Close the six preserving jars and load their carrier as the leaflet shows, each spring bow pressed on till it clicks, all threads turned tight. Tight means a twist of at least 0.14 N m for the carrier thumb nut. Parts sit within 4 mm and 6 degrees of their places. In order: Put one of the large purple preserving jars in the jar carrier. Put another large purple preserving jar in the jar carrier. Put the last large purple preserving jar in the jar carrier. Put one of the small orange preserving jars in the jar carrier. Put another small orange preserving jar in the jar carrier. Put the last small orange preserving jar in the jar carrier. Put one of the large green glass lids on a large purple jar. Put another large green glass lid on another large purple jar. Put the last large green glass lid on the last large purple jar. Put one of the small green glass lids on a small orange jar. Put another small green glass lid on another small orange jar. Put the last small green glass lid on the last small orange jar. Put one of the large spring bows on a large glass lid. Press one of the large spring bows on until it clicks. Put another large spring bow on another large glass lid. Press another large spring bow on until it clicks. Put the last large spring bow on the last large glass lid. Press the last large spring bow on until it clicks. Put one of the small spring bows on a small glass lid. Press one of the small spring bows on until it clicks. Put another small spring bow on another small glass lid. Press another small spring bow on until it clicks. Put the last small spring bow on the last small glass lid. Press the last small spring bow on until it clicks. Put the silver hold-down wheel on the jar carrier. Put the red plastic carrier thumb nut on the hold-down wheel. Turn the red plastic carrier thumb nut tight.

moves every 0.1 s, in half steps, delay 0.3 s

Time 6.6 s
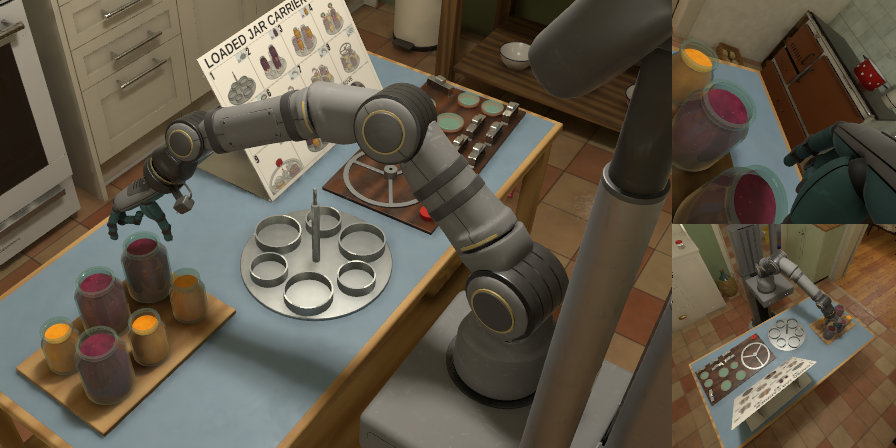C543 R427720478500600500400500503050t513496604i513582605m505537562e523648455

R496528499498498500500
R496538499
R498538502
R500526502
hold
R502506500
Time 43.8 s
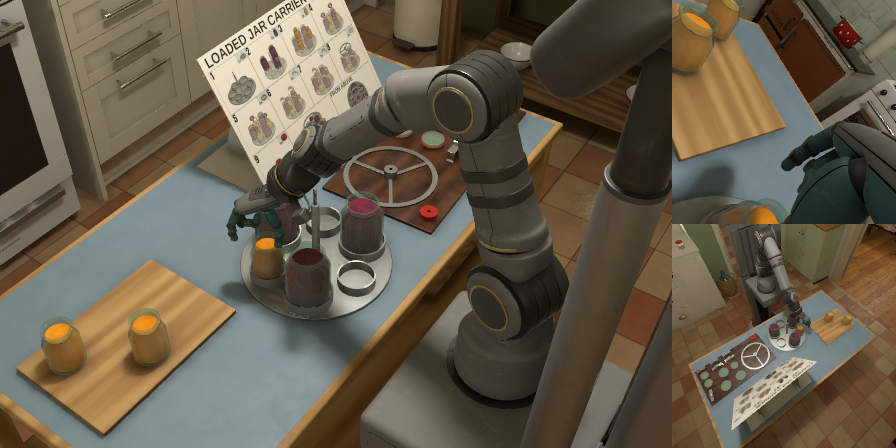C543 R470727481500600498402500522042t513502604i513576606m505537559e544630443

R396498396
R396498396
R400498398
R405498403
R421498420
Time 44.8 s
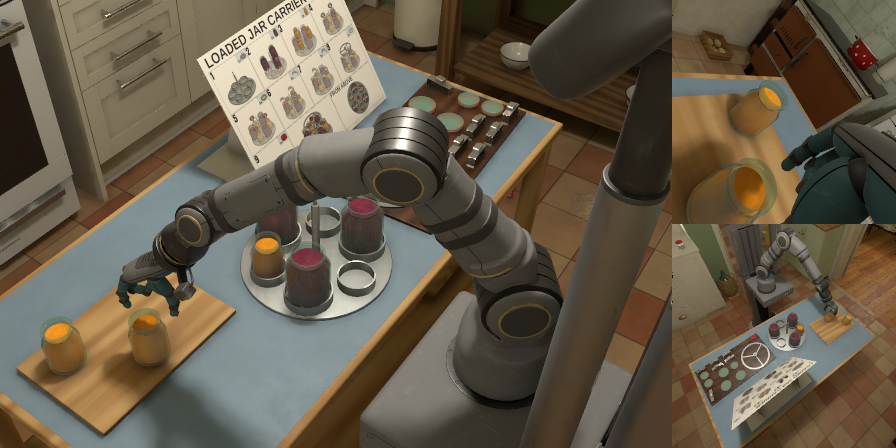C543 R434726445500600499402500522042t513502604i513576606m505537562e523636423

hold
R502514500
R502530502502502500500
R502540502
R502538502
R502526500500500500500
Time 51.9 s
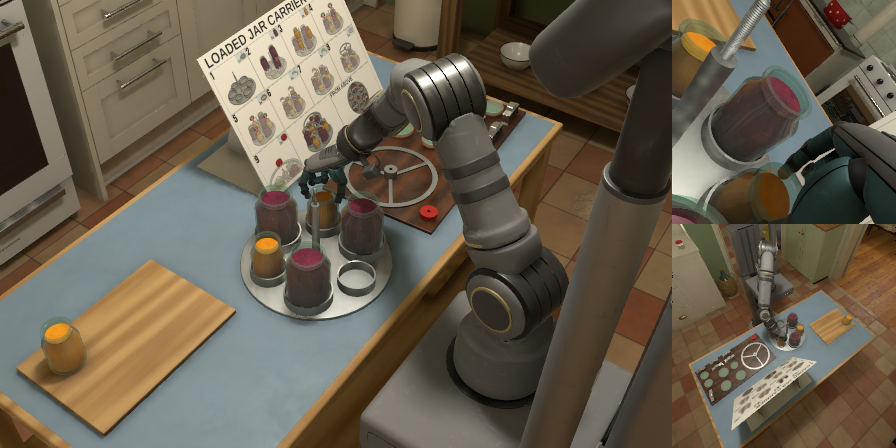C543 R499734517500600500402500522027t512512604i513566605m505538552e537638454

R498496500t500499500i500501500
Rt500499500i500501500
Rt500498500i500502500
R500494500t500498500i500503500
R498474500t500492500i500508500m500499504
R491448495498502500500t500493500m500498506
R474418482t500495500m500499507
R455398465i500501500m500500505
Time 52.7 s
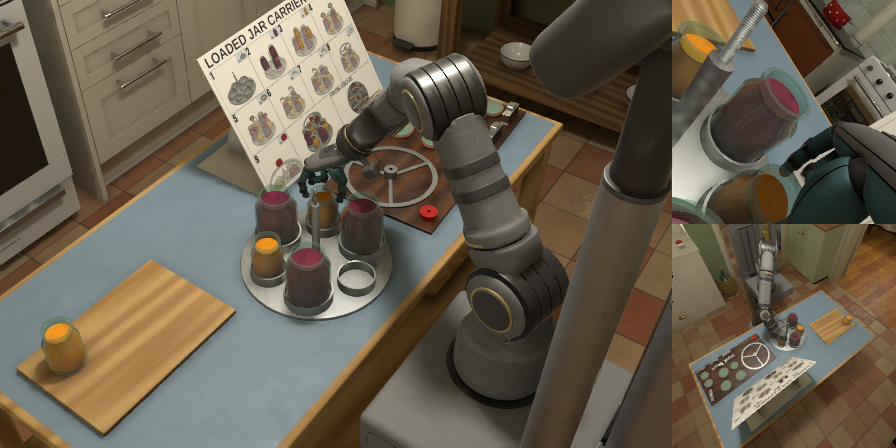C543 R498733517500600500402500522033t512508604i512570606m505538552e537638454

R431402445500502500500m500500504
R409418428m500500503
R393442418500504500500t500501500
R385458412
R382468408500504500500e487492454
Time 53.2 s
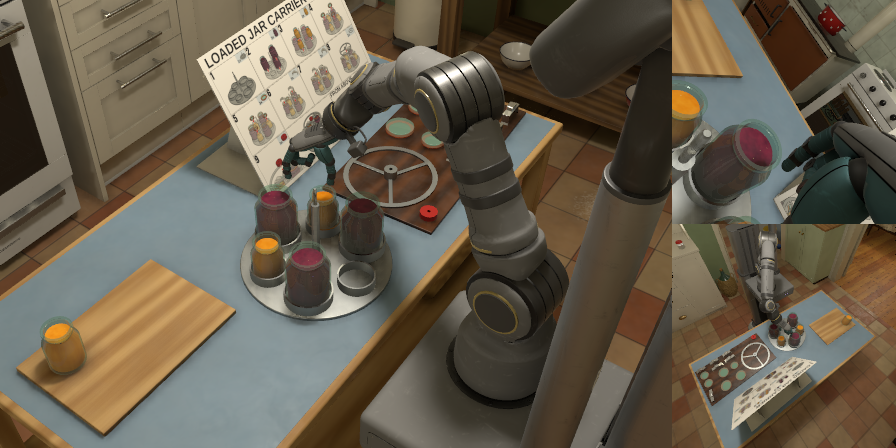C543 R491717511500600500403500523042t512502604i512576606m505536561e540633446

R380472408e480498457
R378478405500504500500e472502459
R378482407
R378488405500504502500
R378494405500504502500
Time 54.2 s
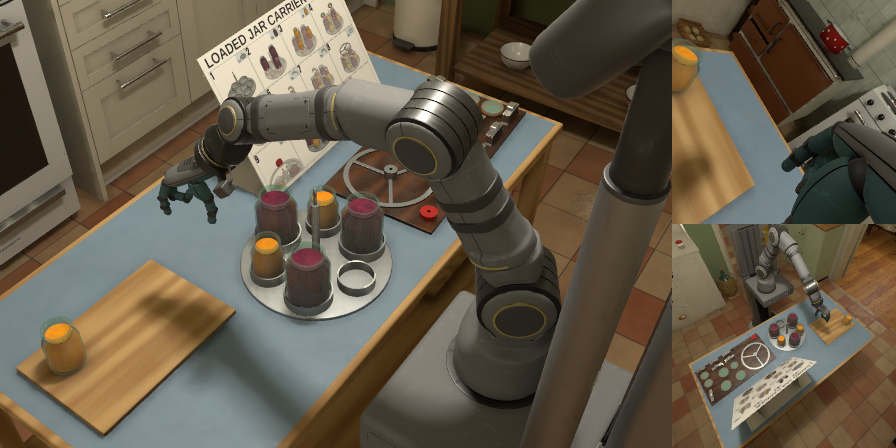C543 R448708477500600500404500527041t512503604i512576606m505536562e531632429

R380526408e422572452
R382530410502504502500e422582454
R384538410e423594460
R393550416500504500500
R404562425
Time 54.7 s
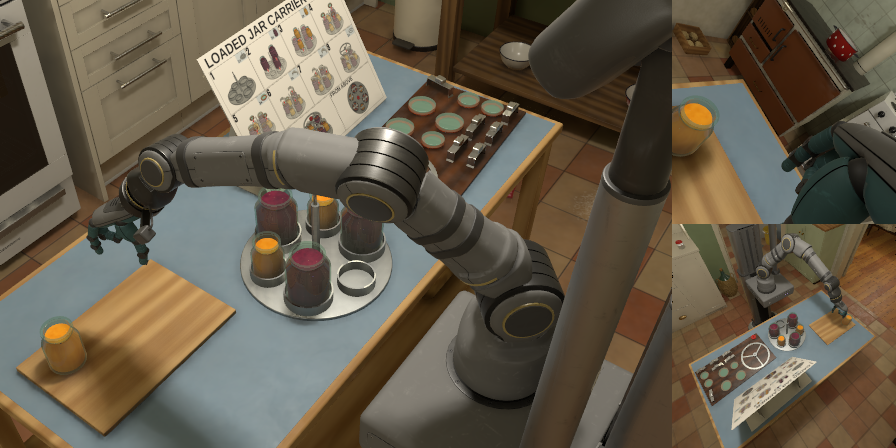C543 R422712457501600500405501530041t512503604i512576606m505536562e517642421

R428568441500502502500
R449562460
R473542478
R487522490
hold
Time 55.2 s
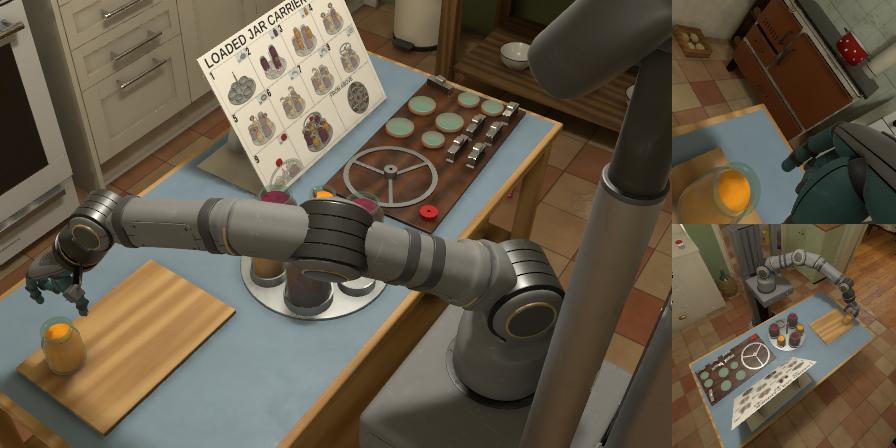C543 R402723442501600500405501532041t512503604i512576606m505536562e503661416

hold
hold
hold
R504512503
R506526503498500500500
R506534503
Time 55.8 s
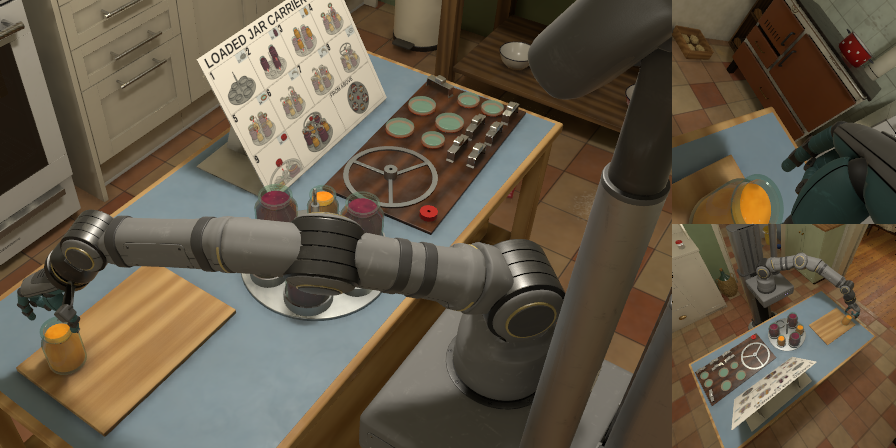C543 R400727439500600500405500532041t512503604i512576606m505536562e501667416

R504534503
R502522502
hold
hold
hold
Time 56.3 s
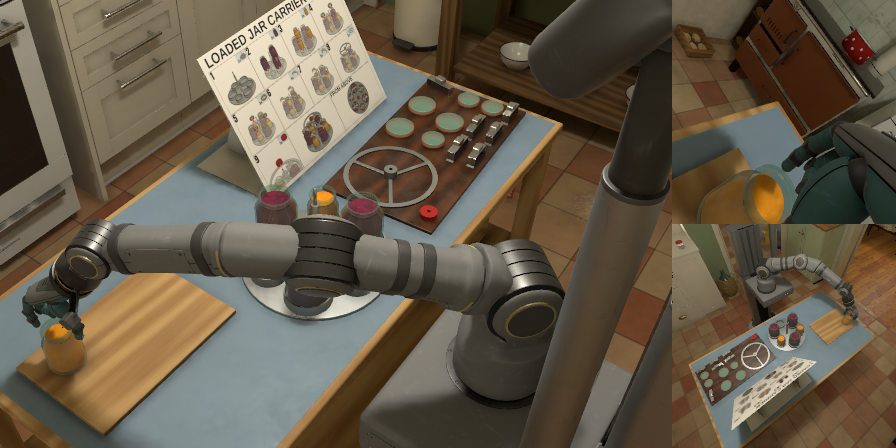C543 R400732440500600500405500532041t512503604i512576606m505536562e501668416

hold
Rt500504500i500496500
hold
Rt500504500
Rt500504500i500496500
hold
Rt500503500i500496500
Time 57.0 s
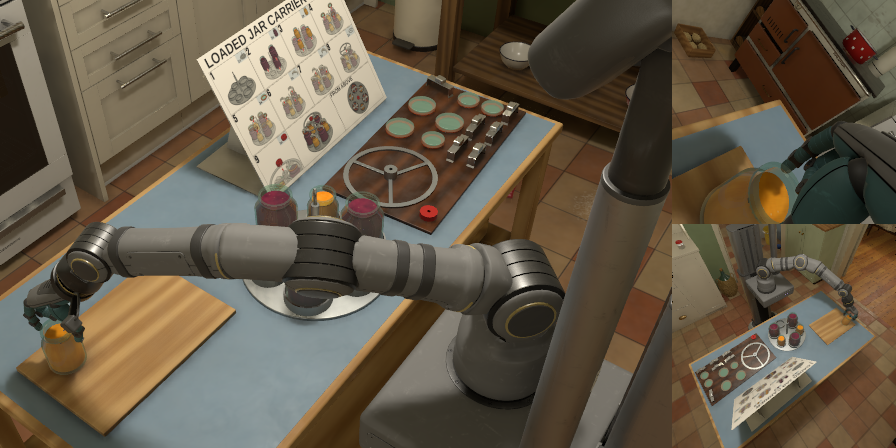C543 R400733440500600500405500532037t512505604i512573606m505536562e500669416

Rt500504500i500496500
Ri500496500
Rt500504500i501500500
Ri501496500
Rt501511499i501488499m500500498
Rt502518497i502480496m500500497
R502486500t502518497
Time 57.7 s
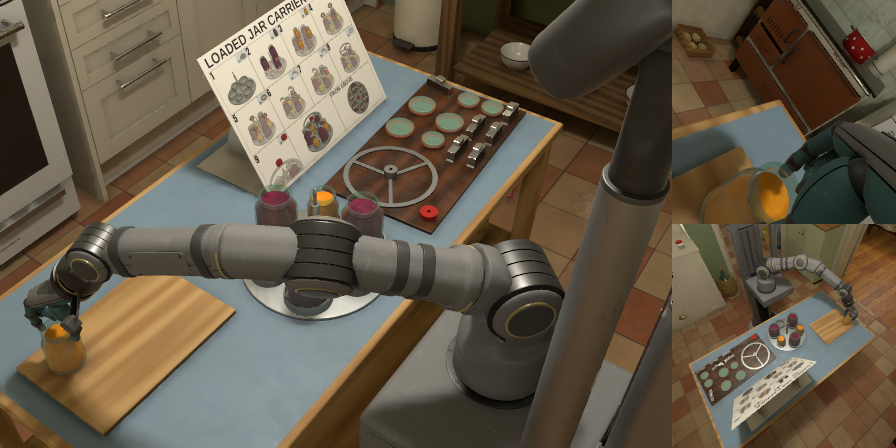C543 R400733440500600500405500532029t512511605i512569606m505536562e500669416

R506460499t502520496i502480496m500500497
R523428497500498500500t502521496m500500497
R550402493500492500500
R578388489500484500500m500500497
R599388484500474500500
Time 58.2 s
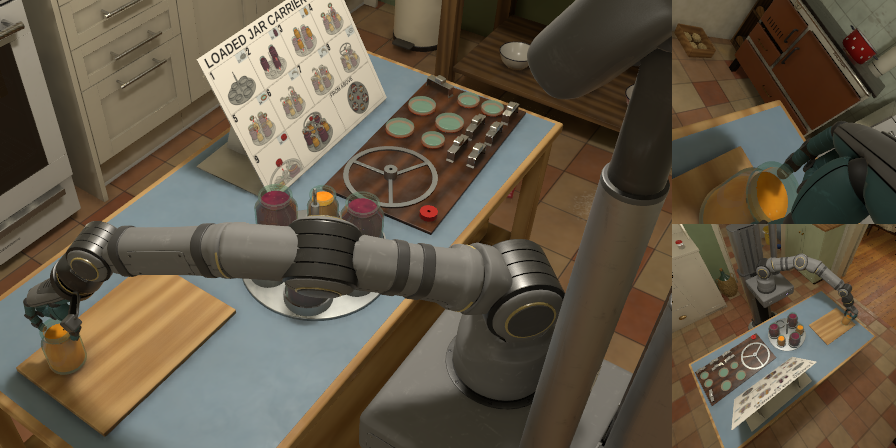C543 R400732439501600500405501532027t512512604i513566605m505536559e501668416

R616394481500468500500
R626406480500464500500t502520496m500500498e618380509
R633418477500466498500
R639428474500472498500
R644442471500484498500m500501499
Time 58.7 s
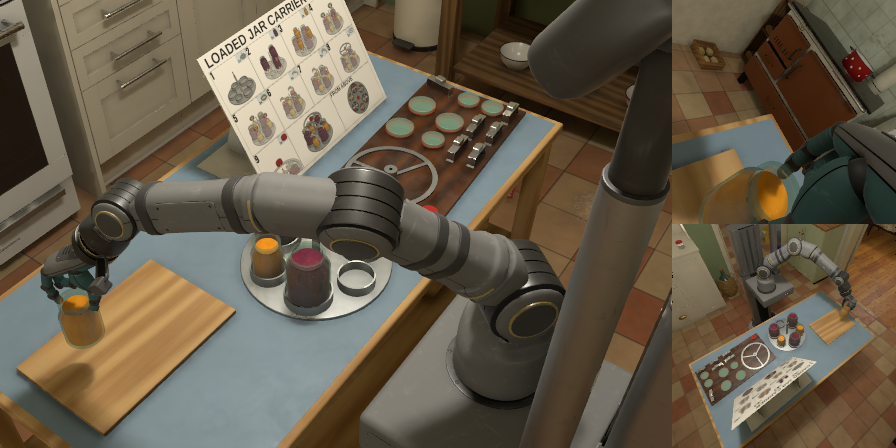C543 R414712437500600500402500521026t513512604i513566605m505536555e514646414

R646456469500500498500
R632472467498518498500
R608486469498534498500
R577496473498546498500
R554498478500552500500
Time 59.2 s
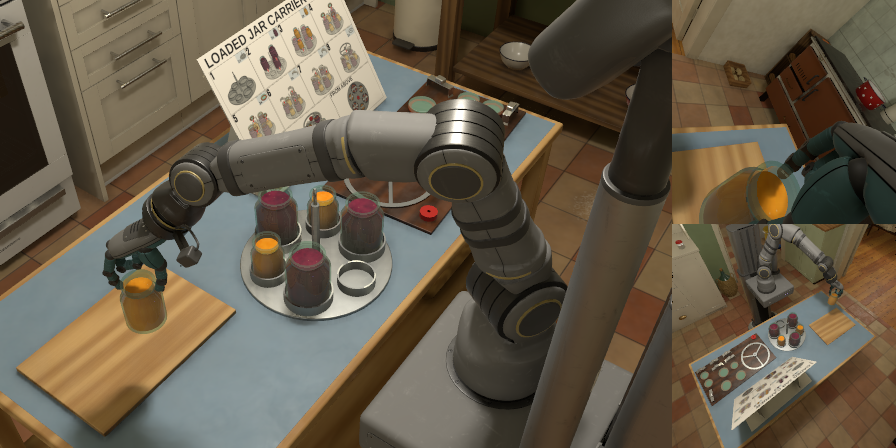C543 R440699432499600501400499506027t513512604i513566605m505537553e540628417

R539498479500554500500
R533496483500554500500
R535496481500554500500
R543496480500552500500
R552496479500546502500
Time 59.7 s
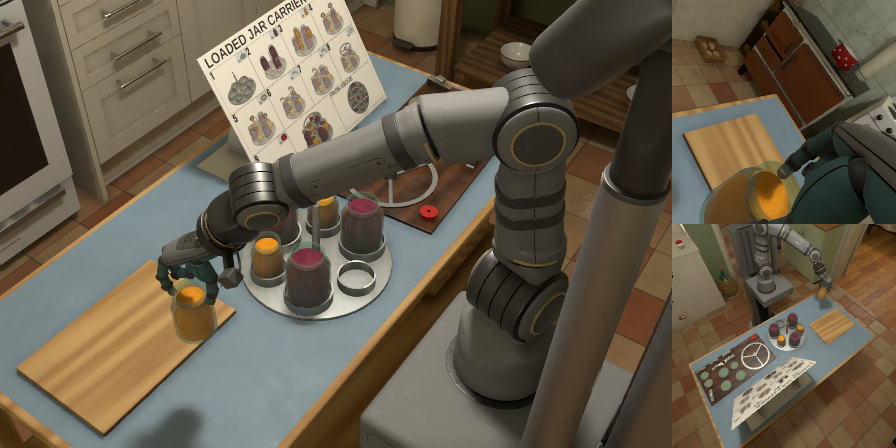C543 R456697427501600500404501529027t513512604i513566605m505537553e556624424

R559496480500536502500
R551496485500524500500
R533498493500514500500
R516498498
hold
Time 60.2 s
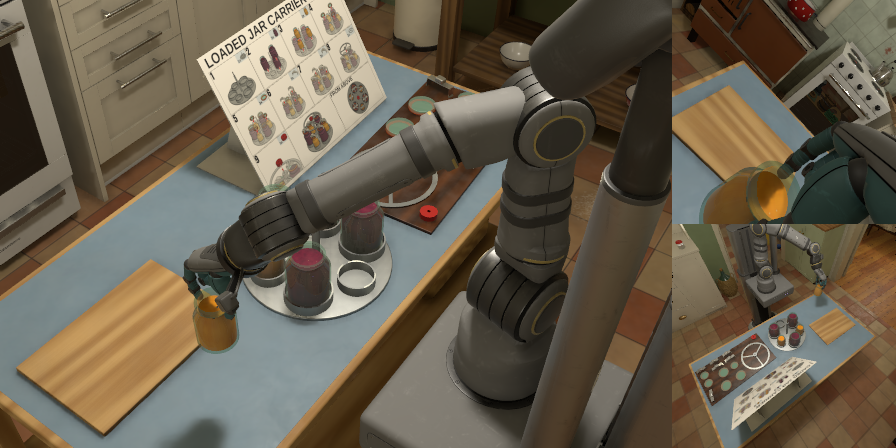C543 R466697422500600500421500562027t513512604i513566605m505537553e560624425

hold
hold
B500499500
B500494500
B500483500
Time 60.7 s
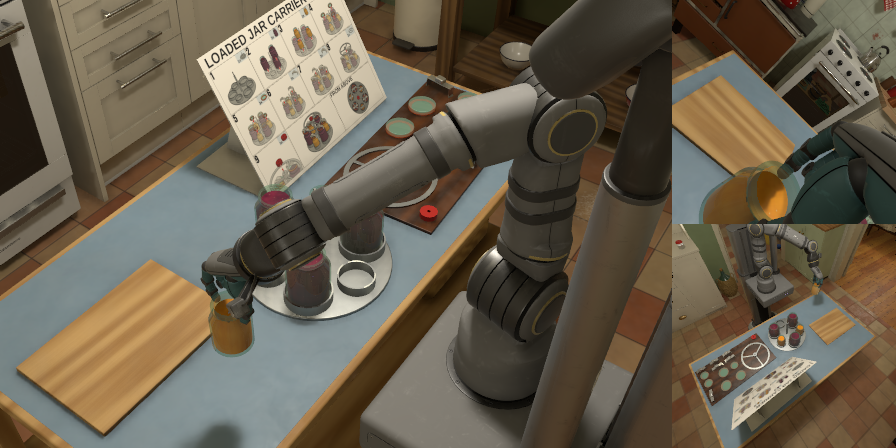C543 R470697421500600500425500566027t513512604i513566605m505537553e563624427

B500470500
B500458499
B500448499
B500440499
B500434500
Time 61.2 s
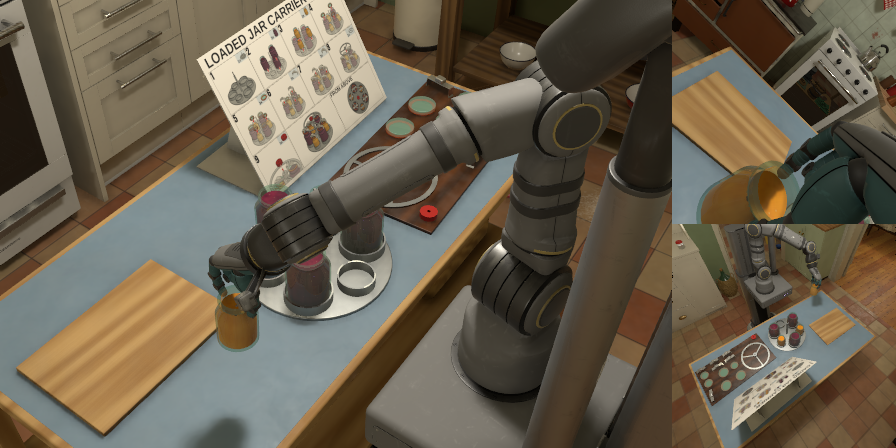C543 R473697425500600500425500566027t513512604i513566605m505537553e566624432

B500431500
B500429500
B500431499
B500435499
B500442499
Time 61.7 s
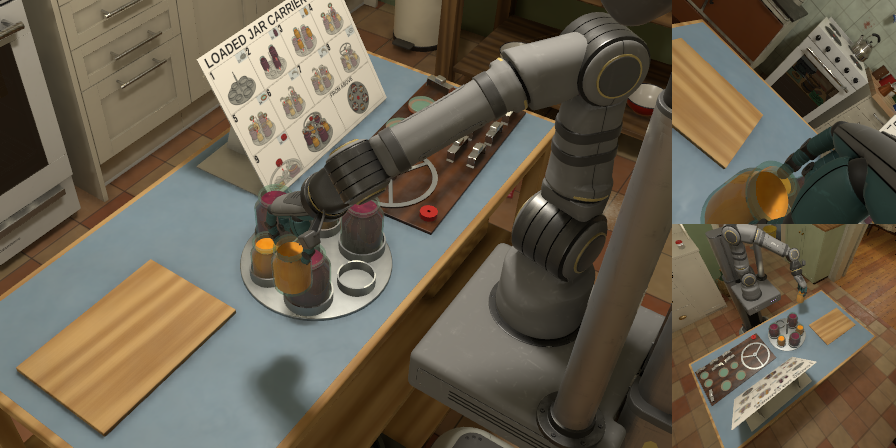C543 R491697451500600500425500566027t513512604i513566605m505537553e584624456

B500450500
B500461500
B500472500
B500485500
hold
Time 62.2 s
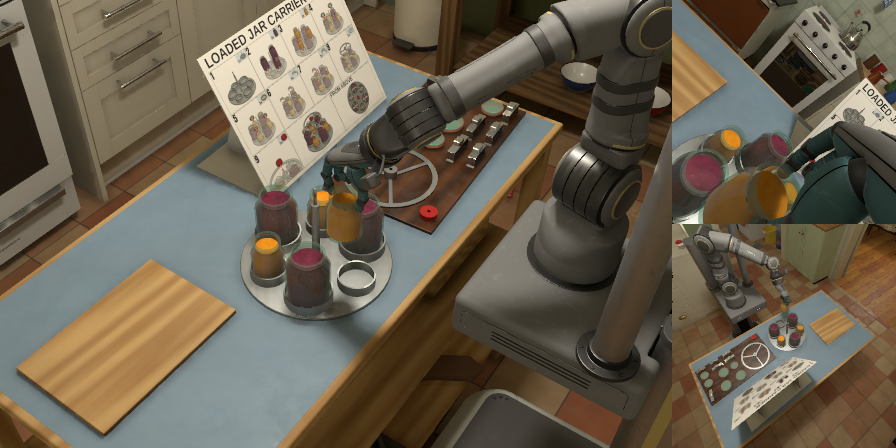C543 R509697476500600499425500567027t513512604i513566605m505537553e602624482

hold
hold
hold
hold
hold
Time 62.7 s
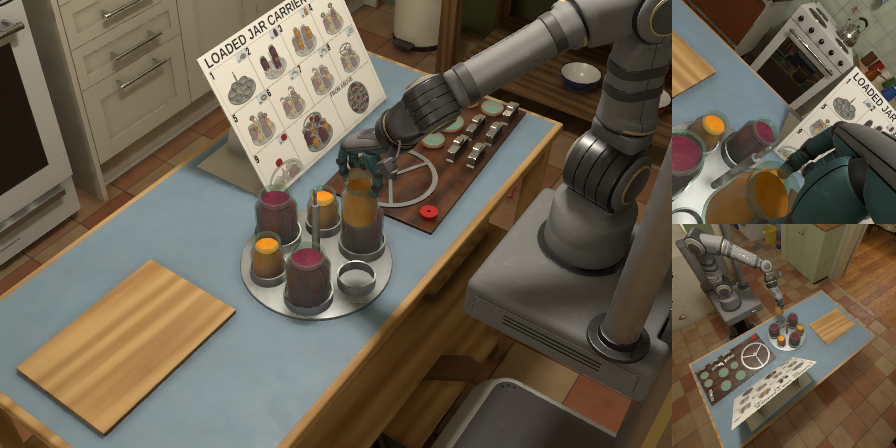C543 R514697482500600500425500567027t513512604i513566605m505537553e606624488

R500500502500498500500
R500510500500492502500
R500528498500484502500
R500564498500482502500
R500598498500484502500
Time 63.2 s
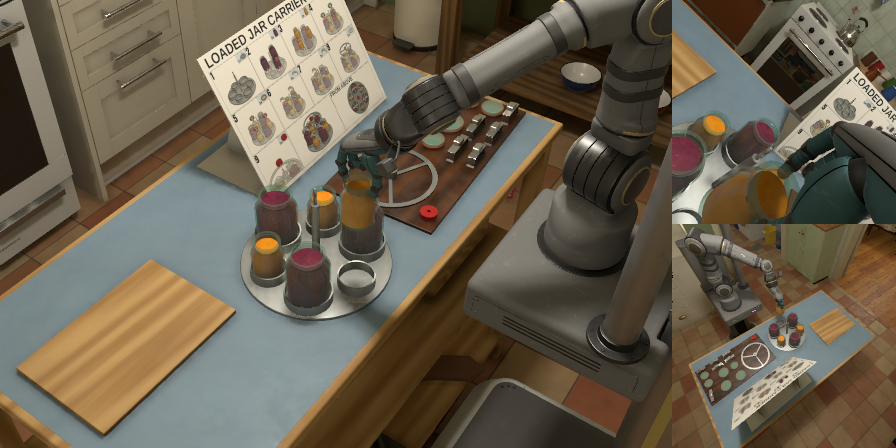C543 R513697482500600500425500566027t513512604i513566605m505537553e606624488

R500622500
R502628500
R502612500
R502590500
R502554502
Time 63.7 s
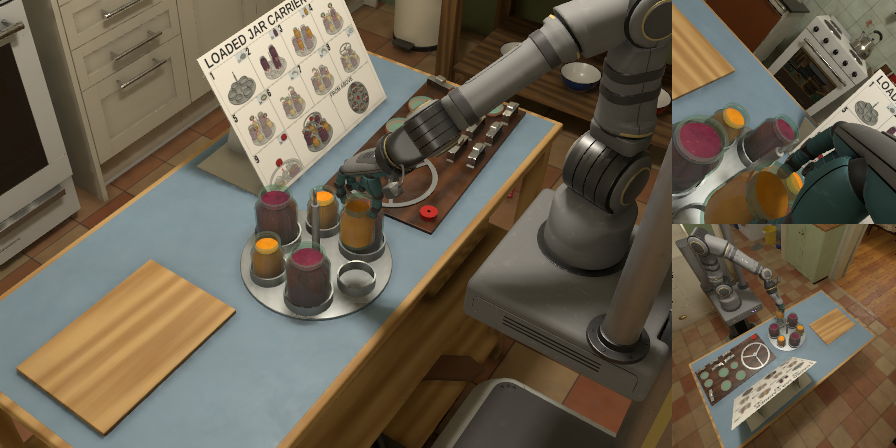C543 R513710482499600500419499559027t513512604i513566605m505537553e603624485

R502528502
hold
R502500502
hold
hold
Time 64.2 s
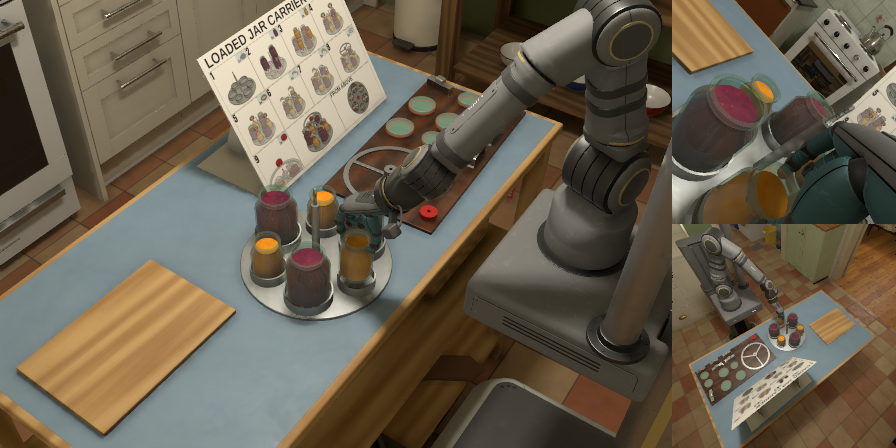C543 R513727481499600500419499559027t513512604i513566605m505537553e593625477

R501500506498500500500
R501504508496500497500
R499514508
R499524506
R499532504
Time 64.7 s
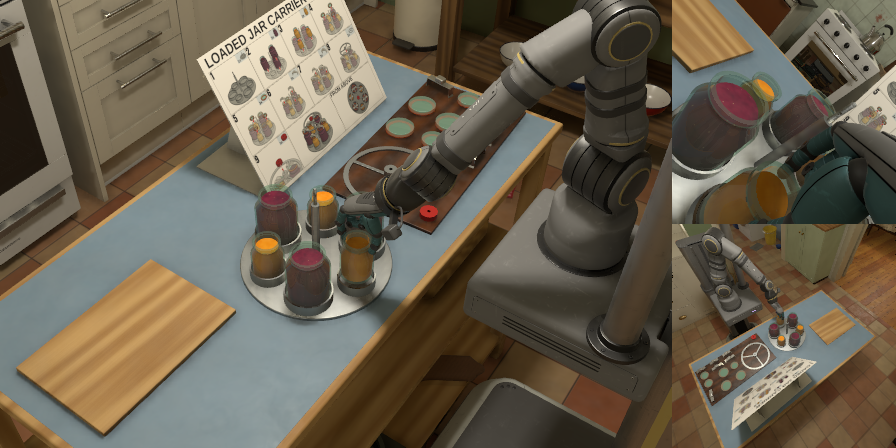C543 R514727482499600500419499558027t513512604i513566605m505537553e592625477

R500532502
R502524502
hold
hold
hold
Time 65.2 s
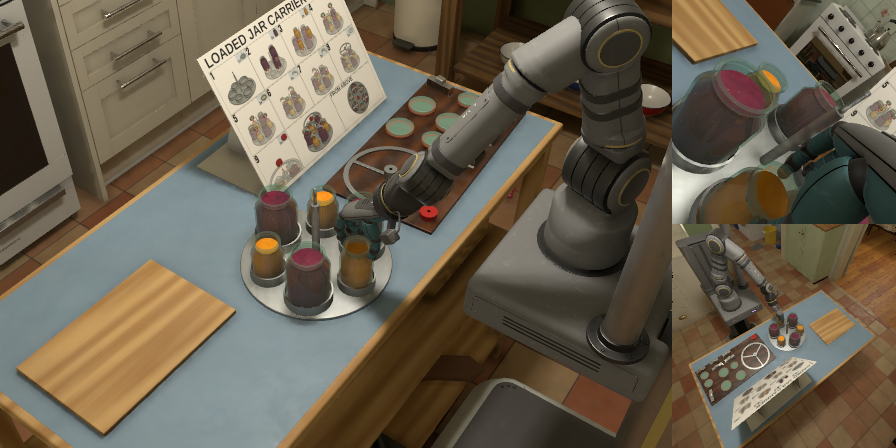C543 R514732482500600498419501559027t513512604i513566605m505537553e589626475

hold
R500498502500498500500t501515498i501485498
Rt500505500i500495500
Rt500499500i500501500
Rt500499500i500501500
R500498502t500499500i500502500
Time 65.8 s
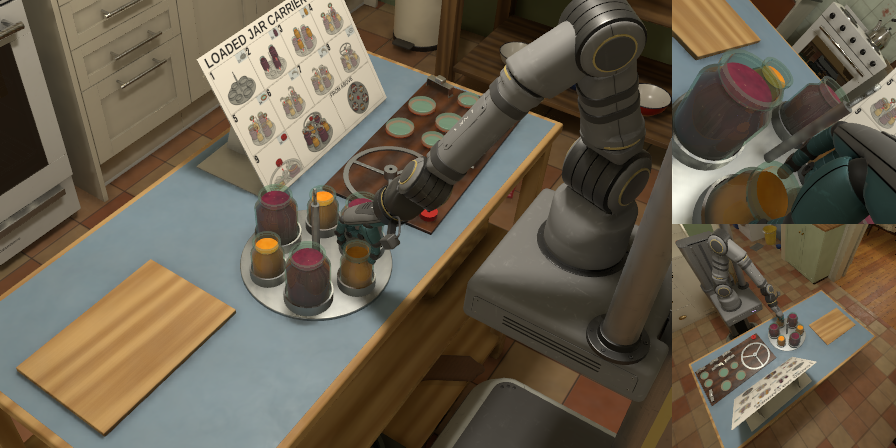C543 R514734482500600498419501558027t513512605i513567606m505537553e588627474

R500494502500502500500t500498500i500502500
R501472506t500494500i500505500m500500501
R502446514t500489500i500510500m500499505
R506422541500504500500i500510500m500499506
R510414572500506500500m500499506
R513428607500510500500m500500505
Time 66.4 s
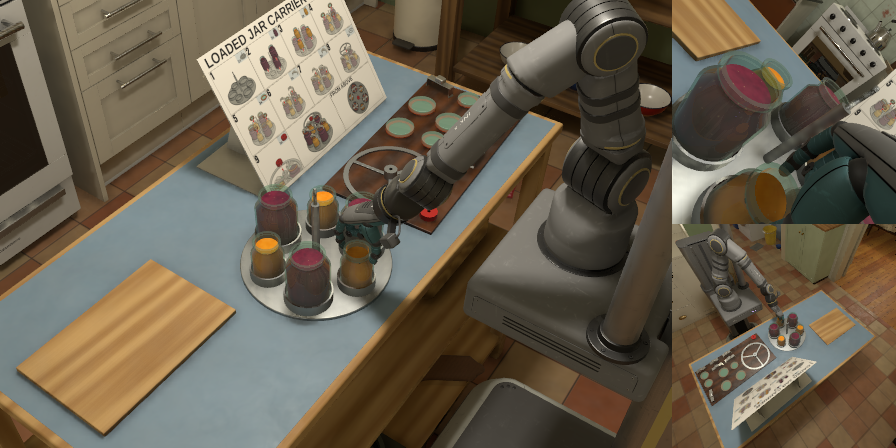C543 R514733482500600498419501558033t513508605i513571606m505537553e588627474

R513450633500512500500
R511474649500514500500
R510488655500516500500
R509496657502516498500
R511500657502516498500
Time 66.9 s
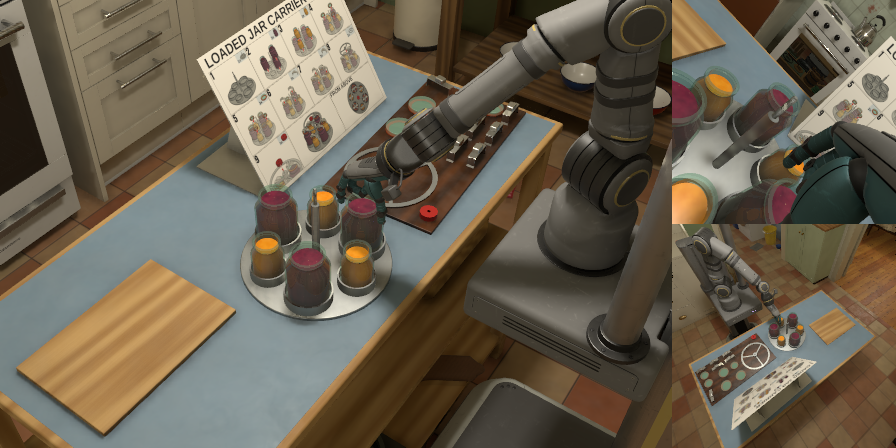C543 R515719496499600498421501562047t513498605i513580606m505536561e600624484

R513500658502516500500
R517500658502516500500
R524498657502516500500
R532498656502516500500
R540500653502516500500
